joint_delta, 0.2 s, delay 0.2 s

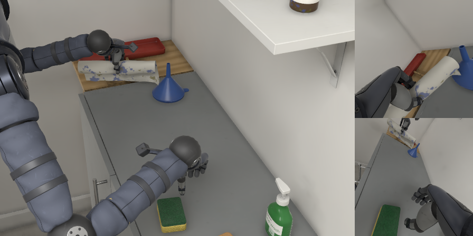R joints 15 45 -22 106 69 -68 -35, 471 -230 104, 1 1 -100, 50 86 2, 50, tips 15 14 125, 21 80 126, 4 79 126, -13 79 122, -28 82 109. L joints 2 28 -12 116 -21 -97 70, 465 382 108, 11 19 -97, -50 -83 -22, 17, tips 15 -21 126, 21 -54 127, 3 -53 126, -12 -51 122, -28 -49 109. Torso joints 843. Base. Camera 92 -1164 1067, 29 75 -60, 94 -35 1

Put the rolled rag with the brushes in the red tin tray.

R500500500499500500499499t500500500i500500500m500500500r500500500l500500500 L581498541344500513540485t500490498i500505498m501503499r499501499l501500500 B500500500
